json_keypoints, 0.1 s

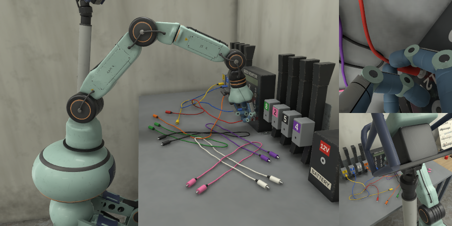R 593 -98 41, 19 -2 -98, 98 -3 19, 15, tips 0 29 103, 7 -4 134, -9 -3 134. Base. Camera 197 -1059 447, 9 94 -33, 99 -12 -6
{"arm": {"points": [569.7, -95.6, 159.1, 575.7, -97.6, 38.0, 609.6, -98.7, 44.7], "thumb": [0.0, 28.6, 102.6], "index": [7.4, -3.5, 134.1], "middle": [-8.6, -2.6, 134.3]}, "base": [0.0, 0.0, 0.000]}

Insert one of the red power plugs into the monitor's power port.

{"arm": {"points": [568.1, -95.3, 158.8, 578.2, -97.3, 37.9, 612.5, -98.4, 46.0], "thumb": [0.0, 28.6, 102.7], "index": [-9.3, -4.3, 123.0], "middle": [7.7, -3.8, 124.2]}}
